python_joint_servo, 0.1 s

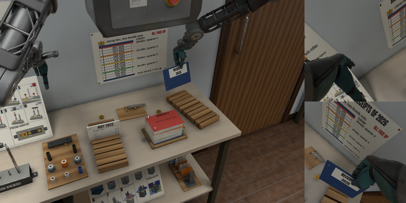R joints -22 76 -40 131 1 -47 72, 242 -293 241, -18 -3 -98, 98 12 -18, 0, tips 15 41 124, 23 53 126, 7 54 125, -10 42 56. L joints -54 35 13 134 18 -45 22, 284 347 295, 0 0 -100, -100 0 0, 96, tips 15 12 123, 21 -106 124, 4 -106 125, -13 -107 122. Torso joints 681. Base. Camera -777 295 915, 73 -31 -61, -39 -92 0
right.servo_j([-0.390, 1.329, -0.704, 2.279, 0.016, -0.820, 1.259])
right.gripper.move(0.000)
right.move_thumb(0.015, 0.041, 0.124)
right.move_index(0.023, 0.053, 0.126)
right.move_middle(0.007, 0.054, 0.125)
right.move_ring(-0.010, 0.042, 0.056)
left.servo_j([-0.939, 0.603, 0.230, 2.345, 0.315, -0.789, 0.379])
left.gripper.move(0.096)
left.move_thumb(0.015, 0.012, 0.123)
left.move_index(0.021, -0.106, 0.124)
left.move_middle(0.004, -0.106, 0.125)
left.move_ring(-0.013, -0.107, 0.122)
torso.move(0.681)
base.move(0.000, 0.000, 0.000)

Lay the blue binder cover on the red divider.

right.servo_j([-0.290, 1.217, -0.754, 2.297, 0.236, -1.034, 1.082])
right.move_thumb(0.018, 0.063, 0.114)
right.move_index(0.021, 0.042, 0.121)
right.move_middle(0.005, 0.044, 0.120)
left.servo_j([-0.939, 0.603, 0.231, 2.345, 0.317, -0.788, 0.379])
